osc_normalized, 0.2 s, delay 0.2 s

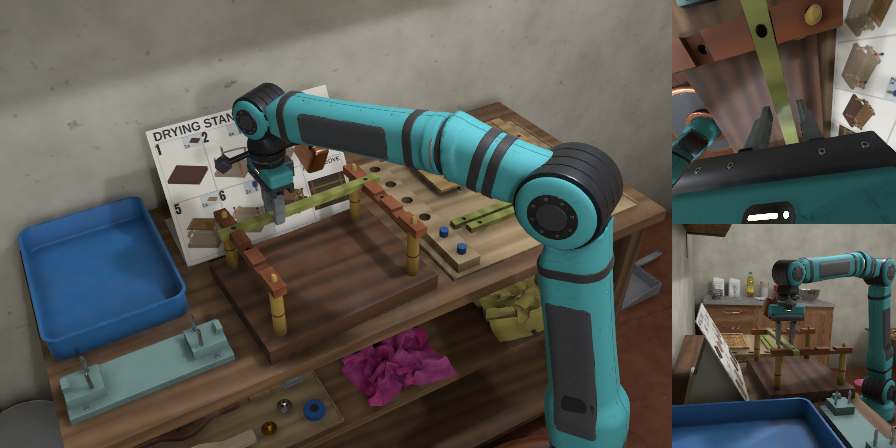R 666 300 171, 0 0 -100, 100 3 0, 34. Base. Camera -347 675 975, 70 -35 -62, -48 -88 -4

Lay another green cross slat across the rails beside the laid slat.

[-0.005, -0.019, 0.100, 0.000, 0.000, 0.000, 0.38, 0.000, 0.000, 0.000]
